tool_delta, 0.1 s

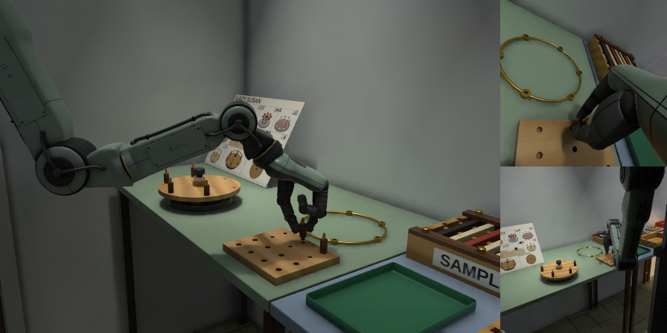R 115 325 836, 6 100 0, 100 -6 4, 2, tips 19 39 148, 22 67 150, 8 52 82, -13 49 73. Base. Camera 380, 0 23 97, 100 -1 0

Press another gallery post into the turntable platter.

R522490478500500499498t501513496i502487495m500500497r500501498 B500500500
